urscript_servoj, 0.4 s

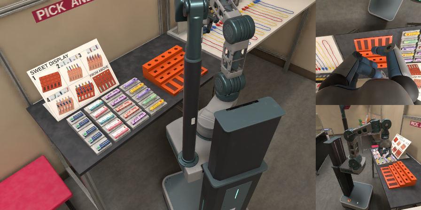R joints 52 -55 -8 89 -10 98 -51, 443 -111 1166, 1 -2 -100, 44 90 -1, 0, tips 0 21 129, 24 0 157, 0 -19 96, -24 0 157. Torso joints 575. Base. Camera -615 425 1875, 68 -18 -71, -31 -95 -6
servoj([0.9083, -0.9541, -0.1330, 1.5617, -0.1702, 1.7023, -0.8966])
rq_move(255)
set_thumb([0.000, 0.021, 0.129])
set_index([0.024, 0.000, 0.157])
set_middle([0.000, -0.019, 0.096])
set_ring([-0.024, 0.000, 0.157])
set_torso([0.575])
set_base([0.000, 0.000, 0.0000])

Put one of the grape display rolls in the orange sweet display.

servoj([0.7460, -0.8745, 0.0063, 1.5707, -0.1527, 1.5381, -0.4000])
set_thumb([0.000, 0.029, 0.120])
set_middle([0.000, -0.024, 0.098])
set_base([0.000, 0.000, 0.0005])
